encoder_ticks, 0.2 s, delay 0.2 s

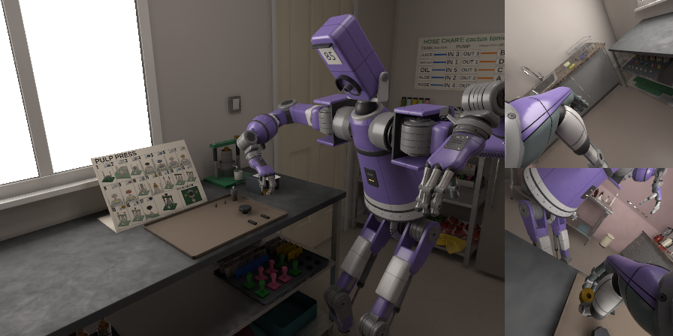R joints 109 98 -101 120 120 -69 -89, 283 -326 89, 0 0 -100, -15 99 0, 23, tips 15 26 124, 24 63 126, 6 65 125, -10 42 56. L joints 114 113 -59 122 97 -78 16, 329 452 321, 0 0 -100, -100 -9 0, 96, tips 15 12 123, 21 -106 124, 4 -106 125, -13 -107 122. Torso joints 430. Base. Camera 980 881 611, -45 -85 -29, -88 47 -3
3288,3164,895,3408,3418,1266,1032,23,15,26,124,24,63,126,6,65,125,-10,42,56,3345,3339,1377,3440,3148,1156,2236,96,15,12,123,21,-106,124,4,-106,125,-13,-107,122,430,0,0,2048

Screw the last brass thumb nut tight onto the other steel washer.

3380,3246,892,3368,3439,1214,1100,8,17,40,121,23,56,123,6,58,123,-10,42,56,3352,3338,1365,3441,3143,1156,2236,96,15,12,123,21,-106,124,4,-106,125,-13,-107,122,432,0,0,2048
